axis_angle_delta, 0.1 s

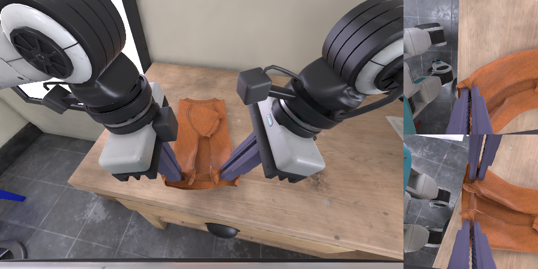R 294 -52 282, 1 37 -93, 100 0 1, 5. L 292 55 280, 1 -18 -98, 100 1 1, 4. Base. Head 0 52. Camera 145 0 590, 62 0 -79, 0 -100 0

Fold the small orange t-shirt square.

right position: -0.1 0.0 1.7; rotation: -0.17 0.98 0.11 0.4; gripper: 0.0
left position: -0.1 0.0 1.7; rotation: 0.00 1.00 0.03 0.4; gripper: 0.0
head: 0.1 0.0
